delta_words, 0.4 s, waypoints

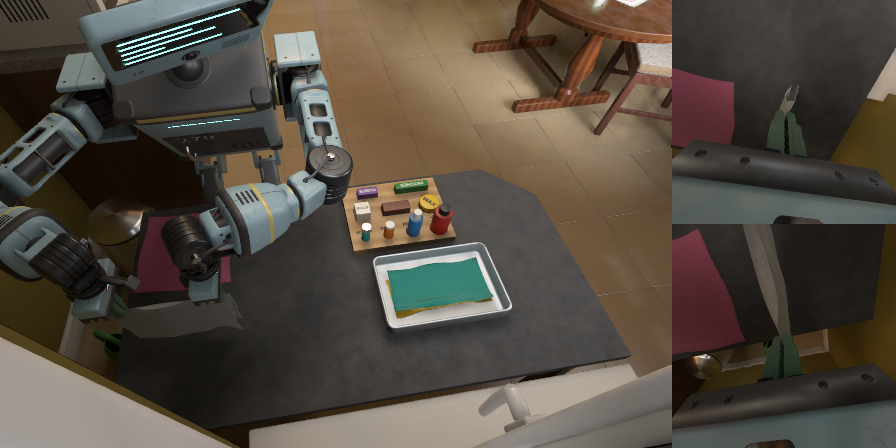R -466 762 325, -1 100 0, 16 0 -99, 3. L -263 762 357, 0 100 -2, 16 -2 -99, 3. Base. Camera 925, -1 81 58, 100 1 0

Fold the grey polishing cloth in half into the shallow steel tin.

R right 23 up 16 away 41 tipaway 0 open 1 L right 22 up 15 away 41 tipaway 1 open 1 B500500500
